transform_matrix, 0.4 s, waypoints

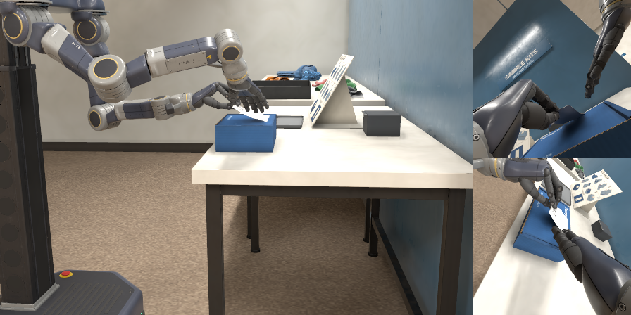R 628 -115 881, 0 0 -100, 25 97 0, 29, tips 56 104 74, 26 143 97, 4 153 102, -18 145 97, -40 123 85. L 594 61 910, 90 1 -43, -43 0 -90, 0, tips 15 -41 124, 21 -50 126, 4 -54 125, -12 -45 120, -27 -49 109. Base. Camera 801 -1540 1090, -12 97 -21, 99 12 -1
right matrix: -0.969 0.247 -0.003 0.628 0.247 0.969 0.000 -0.115 0.003 -0.001 -1.000 0.881; gripper: 0.029; thumb: 0.056 0.104 0.074; index: 0.026 0.143 0.097; middle: 0.004 0.153 0.102; ring: -0.018 0.145 0.097; little: -0.040 0.123 0.085
left matrix: 0.009 -0.434 0.901 0.594 -1.000 -0.001 0.009 0.061 -0.003 -0.901 -0.434 0.910; gripper: 0.000; thumb: 0.015 -0.041 0.124; index: 0.021 -0.050 0.126; middle: 0.004 -0.054 0.125; ring: -0.012 -0.045 0.120; little: -0.027 -0.049 0.109
base: 0.000 0.000 0.000

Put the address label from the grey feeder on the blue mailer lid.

right matrix: -0.969 0.247 -0.004 0.628 0.247 0.969 -0.001 -0.115 0.003 -0.002 -1.000 0.882; ring: -0.018 0.145 0.098; little: -0.040 0.123 0.086
left matrix: 0.009 -0.434 0.901 0.585 -1.000 -0.001 0.009 0.060 -0.003 -0.901 -0.434 0.888; thumb: 0.017 -0.062 0.116; index: 0.019 -0.038 0.121; middle: 0.004 -0.048 0.122
